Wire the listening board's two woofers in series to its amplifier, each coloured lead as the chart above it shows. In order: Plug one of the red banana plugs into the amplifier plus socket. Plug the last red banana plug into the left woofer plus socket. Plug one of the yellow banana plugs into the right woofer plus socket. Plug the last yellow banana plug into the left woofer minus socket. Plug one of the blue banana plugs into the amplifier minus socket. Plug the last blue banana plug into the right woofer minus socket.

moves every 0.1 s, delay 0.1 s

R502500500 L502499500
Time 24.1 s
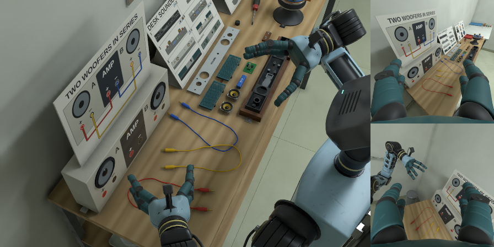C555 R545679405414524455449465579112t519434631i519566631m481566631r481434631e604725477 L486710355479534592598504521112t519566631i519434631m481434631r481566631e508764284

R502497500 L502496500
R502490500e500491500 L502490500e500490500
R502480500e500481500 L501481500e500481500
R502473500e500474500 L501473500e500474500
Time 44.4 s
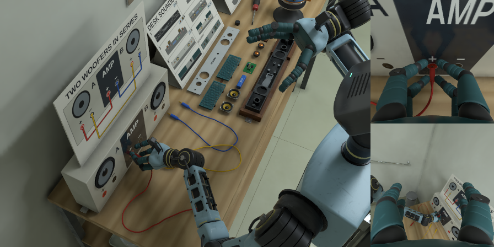C555 R545667406414524455449465579112t519434631i519566631m481566631r481434631e604712478 L458802429420546539544500590015t519515631i519484631m481488630r481512631e524780335

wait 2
Lm500509497r500491497
Lm500503499r500497499
Lt500501500i500499500m500499500r500501500
Lt500504500i500496500m500497500r500503500
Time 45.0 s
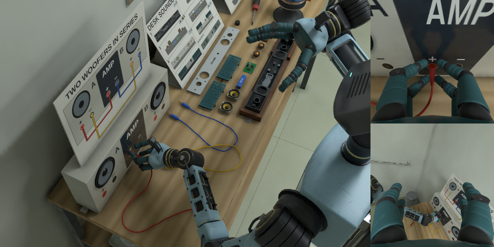C555 R545666406414524455449465579112t519434631i519566631m481566631r481434631e604712478 L458802429420546539544500590015t519515631i519484631m481488631r481512631e524780335

Li500497500m500497500r500503500
Lt500502500
Lm500497500r500503500
hold
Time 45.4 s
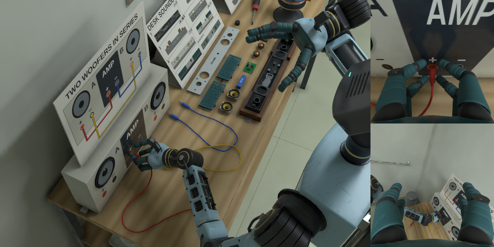C555 R545667406414524455449465579112t519434631i519566631m481566631r481434631e604712478 L457802430420546539544500590021t519519631i519481631m481485631r481516631e524780335

Lm500498500r500502500
L503500498m500498500
L505501497r500501500e499500496
L507502496
L508502496
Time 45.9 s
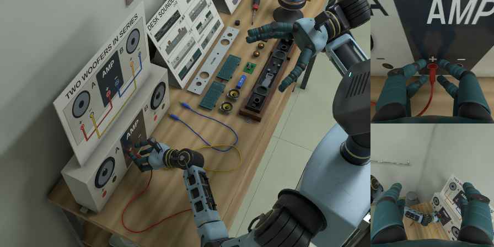C555 R545667406414524455449465579112t519434631i519566631m481566631r481434631e604712478 L458802429420545539544500590022t519519631i519481631m481482631r481518631e524780334

L506501497501500500500
hold
hold
hold
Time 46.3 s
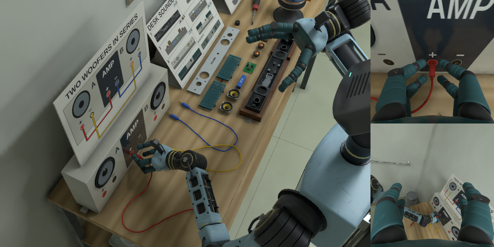C555 R545667406414524455449465579112t519434631i519566631m481566631r481434631e604712478 L460803428420545539544500590022t519519631i519481631m481481631r481518631e525780333

hold
Lm500508500r500492500
Lm500513498r500487498
Lm500513497r500486497
Lm500510497
Lm500512496r500488495
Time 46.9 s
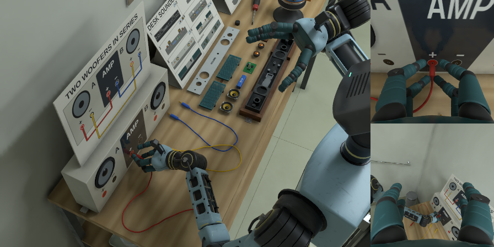C555 R545667406414524455449465579112t519434631i519566631m481566631r481434631e604712478 L460803428420545539544500590022t519519631i519481631m481490630r481510630e525780333

Lm500515494r500484492
Lm500516493r500483492
Lm500517491r500483491
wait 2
L498499500
L496499501
L493499503
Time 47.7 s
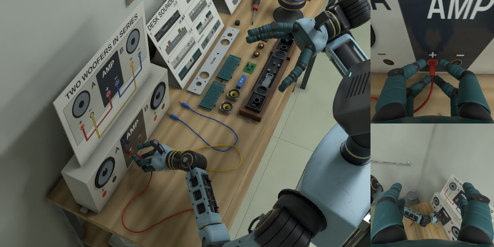C555 R545667406414524455449465579112t519434631i519566631m481566631r481434631e604712478 L460803428420545539544500590022t519519631i519481631m481492630r481509630e525780333

L491499504
L490499504
L489499504m500510496r500490496
L489500504m500514494r500486494
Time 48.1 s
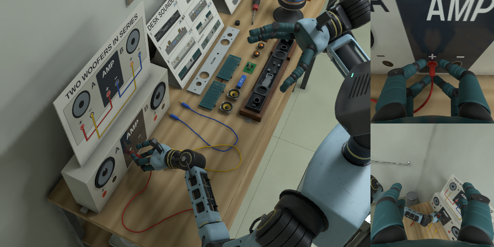C555 R546666405414524455449465579112t519434631i519566631m481566631r481434631e604712477 L459803429420546539544500590022t519519631i519481631m481492630r481508630e524780334

L491500504
Lm500515494r500485494
Lm500515493r500485493
Lm500516493
